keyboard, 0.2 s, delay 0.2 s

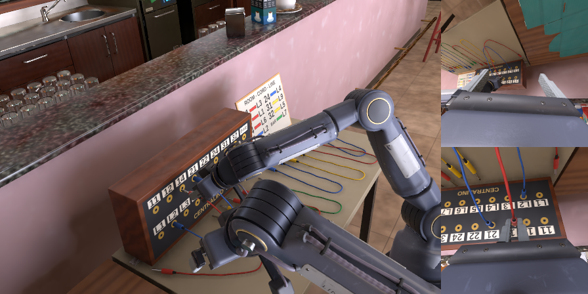R -114 646 845, -60 68 42, -58 -1 -81, 12. L -29 506 495, -27 80 54, -89 0 -45, 110. Base. Camera 832, -4 51 86, 100 8 0

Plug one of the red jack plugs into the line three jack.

R> d2 f34 w4 x12
